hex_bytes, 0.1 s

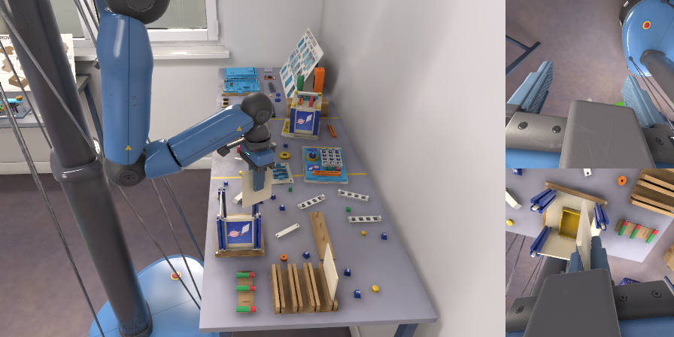R 10 618 752, 0 100 -1, 50 -1 -87, 7. L -499 627 1341, 0 100 0, 42 0 -91, 94. Base. Camera 846, 0 60 80, 100 0 0

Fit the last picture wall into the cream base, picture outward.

7D26C98337FD801958FF2800800800800800800000800800800
